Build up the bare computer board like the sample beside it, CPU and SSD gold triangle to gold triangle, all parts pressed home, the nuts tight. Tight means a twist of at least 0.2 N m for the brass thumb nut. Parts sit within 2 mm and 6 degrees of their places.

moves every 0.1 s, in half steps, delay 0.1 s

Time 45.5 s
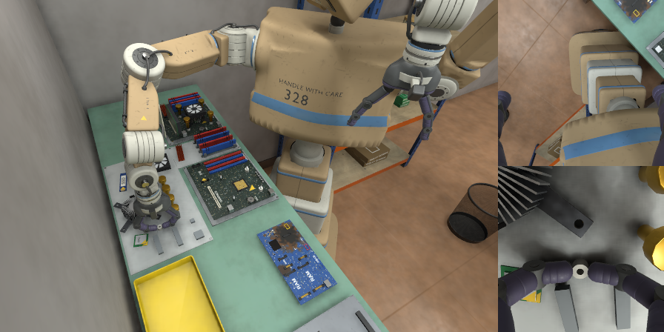C545 R443680362500600500595500532011t500485630i500513631e440582410 L577591371500600500404500528126t500575646i500426647e632522392

Rt500500499i500497498
Rt500503498i500494496
Rt500505497i500493495
Ri500494497
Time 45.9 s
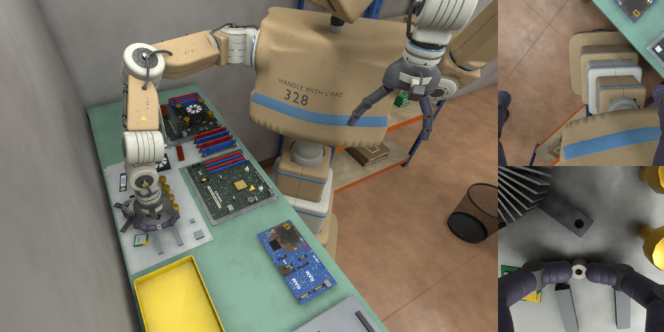C545 R443680362500600500595500532009t500485630i500511630e440582410 L577591371500600500404500528126t500575646i500426647e632522392

Rt500505498i500493497
hold
hold
hold
R501488503
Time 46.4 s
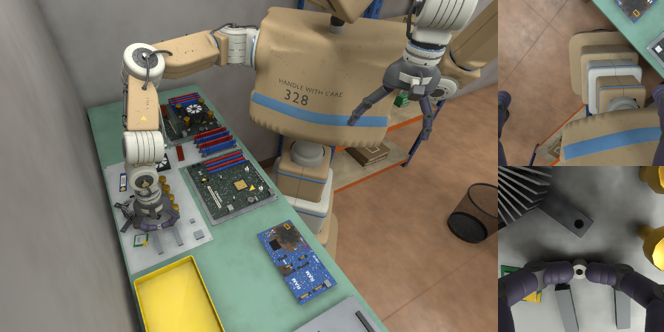C545 R443680362500600500595500532008t500486629i500511630e440582410 L577591371500600500404500528126t500575646i500426647e632522392

R503476504
R512456506497498501500
R527442514
R555442528500494500500
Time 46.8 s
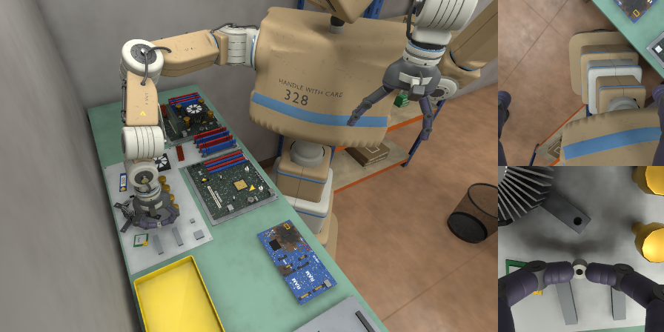C545 R443675362500600499595500532008t500486629i500511630e439579411 L577591371500600500404500528126t500575646i500426647e632522392

R585456541503492499500
R607472550503490499500
R614490554502488501500
R617496556500488500500
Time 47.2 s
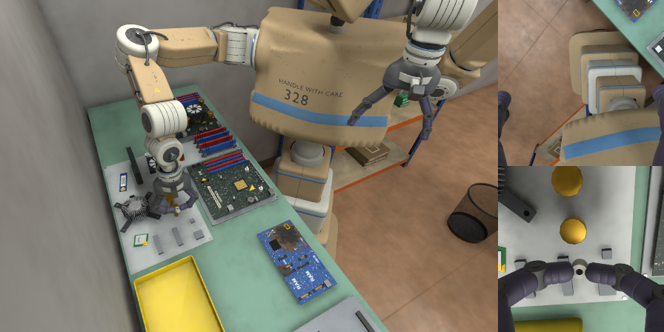C545 R459666370500600499593501537008t500486629i500511630e438573414 L577591371500600500404500528126t500575646i500426647e632522392

R616498555501490498500
R616500555503490499500
R607502550503490499500
R577510538501492498500
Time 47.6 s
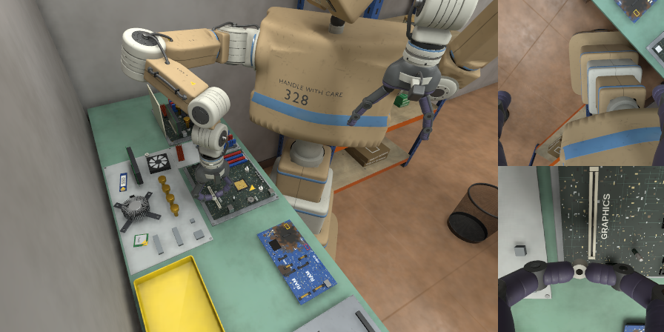C545 R483666381499600499590502545008t500486629i500511630e444573408 L577591371500600500404500528126t500575646i500426647e632522392

R546518524
R521512511501498498500
hold
R501498503
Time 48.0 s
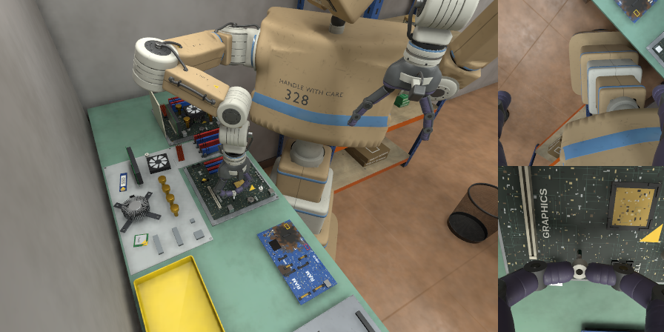C545 R495669386499600499588501548008t500486629i500511630e450576402 L577591371500600500404500528126t500575646i500426647e632522392

hold
hold
hold
R499498502
hold
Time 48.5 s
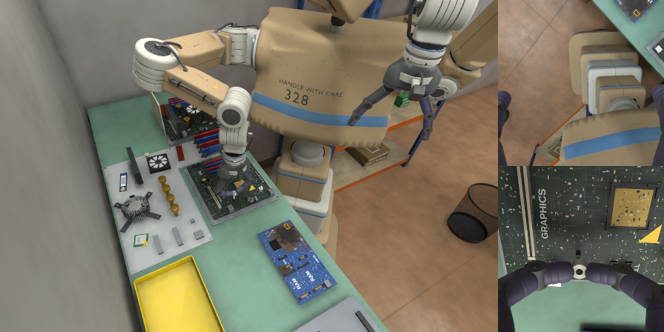C545 R495669386500600500588501548008t500486629i500511630e450576402 L577591371500600500404500528126t500575646i500426647e632522392

R499498502
hold
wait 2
R503498499
R501500498501500498500
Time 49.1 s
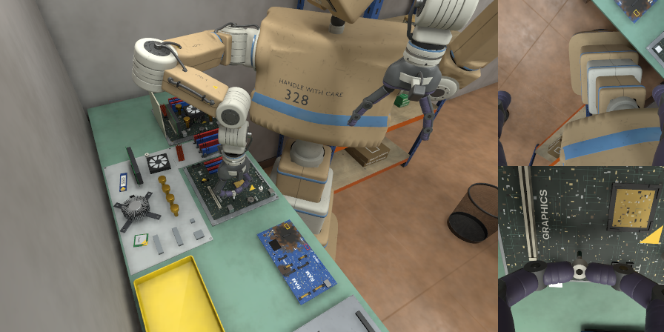C545 R494669386500600500588501548008t500486629i500511630e450576402 L577591371500600500404500528126t500575646i500426647e632522392

R501508498
R502516501
R501522503e507514495
R501522503e507510495
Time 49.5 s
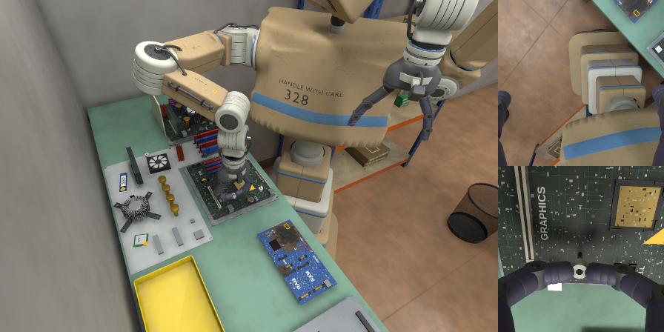C545 R494672386500600500588500548008t500486629i500511630e450578402 L577591371500600500404500528126t500575646i500426647e632522392

R501520503e505512496
R501518503e499516497
R501512503
hold
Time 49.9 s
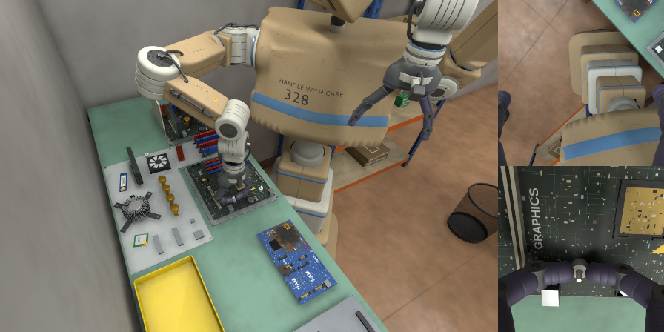C545 R494677386500600500588499548008t500486629i500511630e451580401 L577591371500600500404500528126t500575646i500426647e632522392

hold
Rt500503499i500494498
Rt500501499i500498499
R500496500t500499500i500501500
Rt500497500i500503500
Rt500495500i500504500
